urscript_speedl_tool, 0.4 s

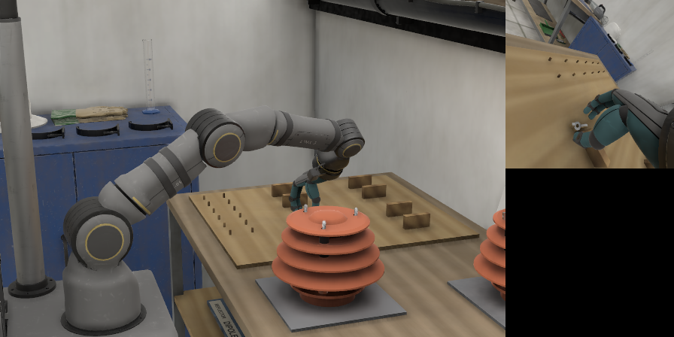R 108 581 1619, 0 100 0, -59 0 80, 34, tips 13 16 104, 20 62 105, 5 63 106. Base. Camera 628, 0 28 96, 100 1 0

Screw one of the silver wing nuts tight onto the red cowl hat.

speedl(in_tool([0.001, 0.002, 0.039, 0.00, 0.00, 0.00]), a=5)
rq_move(148)
set_thumb([0.000, 0.000, 0.000])
set_index([0.000, 0.000, 0.000])
set_middle([0.000, 0.000, 0.000])
set_base([0.000, 0.000, 0.000])
